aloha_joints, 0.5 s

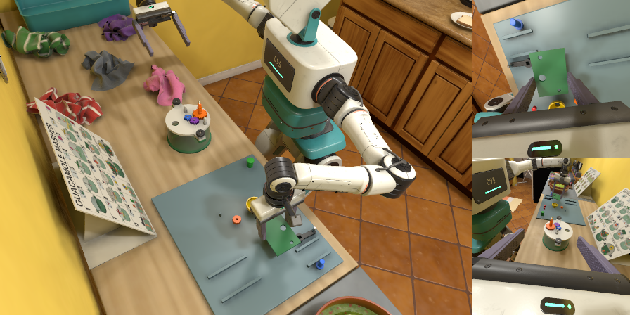R joints 124 57 -121 74 -8 89 -86, 464 -215 242, -16 89 -43, 98 17 0, 128. L joints 114 80 -101 95 -82 109 -67, 373 479 71, -13 -2 -99, 99 11 -13, 75. Torso joints 293. Base. Camera 696 851 893, -29 -59 -75, -92 39 6
[1.981, 1.399, -1.755, 1.667, -1.424, 1.899, -1.176, 0.59, 2.158, 0.993, -2.113, 1.290, -0.137, 1.554, -1.504, 1.00, 0.293, 0.000, 0.000, 0.000]

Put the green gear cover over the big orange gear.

[2.068, 1.149, -1.691, 1.772, -1.225, 1.925, -0.778, 0.51, 2.158, 0.994, -2.113, 1.290, -0.137, 1.554, -1.504, 1.00, 0.293, 0.000, 0.000, 0.000]
